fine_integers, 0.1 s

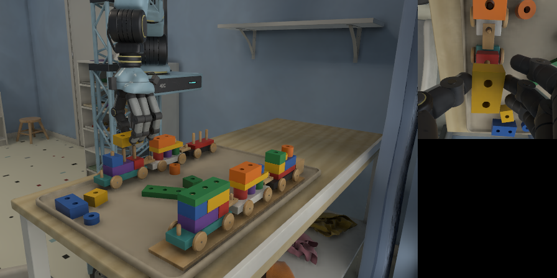R 439 -469 141, 0 0 -100, 100 -7 0, 36, tips 0 -31 176, 30 38 178, 0 29 180, -30 38 178. Base. Camera 1096 -1063 357, -54 80 -26, 82 57 2
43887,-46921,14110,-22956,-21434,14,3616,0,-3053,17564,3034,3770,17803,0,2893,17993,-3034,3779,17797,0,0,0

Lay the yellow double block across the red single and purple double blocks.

43878,-46814,13938,-22966,-21726,-84,2167,0,-1882,17204,3034,3744,17799,0,1175,17514,-3034,3747,17791,17,0,-3
